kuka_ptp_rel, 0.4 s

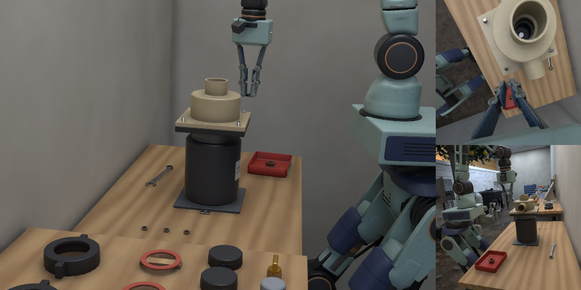R joints 12 7 -12 123 2 50 -97, 369 -141 285, 0 0 -100, 95 -30 0, 12. Torso joints 353. Camera 507 1360 571, -4 -96 -28, -100 3 4

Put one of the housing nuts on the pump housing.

PTP_REL {A1 -1.29, A2 -0.51, A3 2.88, A4 -0.62, A5 -0.50, A6 0.85, A7 -11.38}
GRIP(0.0)
